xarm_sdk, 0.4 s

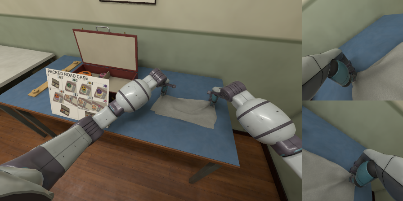R 821 -249 39, 2 -1 -100, 100 -6 2, 0, tips 21 47 153, 31 64 155, 5 61 153. L 838 92 33, 2 0 -100, -100 7 -2, 0, tips 22 -49 152, 30 -61 154, 7 -63 154. Base. Head 15 48. Camera 183 20 660, 65 17 -74, 25 -97 0
right.set_servo_cartesian([821.0, -248.8, 39.0, 178.6, 0.4, 86.5])
right.set_gripper_position(0)
right.move_thumb(21.4, 46.8, 153.1)
right.move_index(31.1, 63.7, 155.1)
right.move_middle(5.1, 60.5, 153.0)
left.set_servo_cartesian([837.8, 91.9, 33.2, -179.1, 0.0, -93.8])
left.set_gripper_position(0)
left.move_thumb(21.7, -48.9, 152.3)
left.move_index(30.5, -60.6, 154.0)
left.move_middle(6.7, -62.9, 154.4)
base.move(0.0, 0.0, 0.0)
head.move(14.5, 47.5)

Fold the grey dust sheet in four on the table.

right.set_servo_cartesian([820.9, -248.7, 49.3, 178.6, 0.4, 86.5])
right.set_gripper_position(436)
right.move_thumb(21.5, 17.1, 153.5)
right.move_index(30.2, 99.0, 155.1)
right.move_middle(5.5, 98.7, 154.7)
left.set_servo_cartesian([837.7, 91.8, 43.5, -179.1, 0.0, -93.3])
left.set_gripper_position(416)
left.move_thumb(21.4, -17.9, 153.0)
left.move_index(30.3, -98.4, 154.0)
left.move_middle(5.5, -98.7, 154.2)
base.move(0.0, 0.2, 0.0)
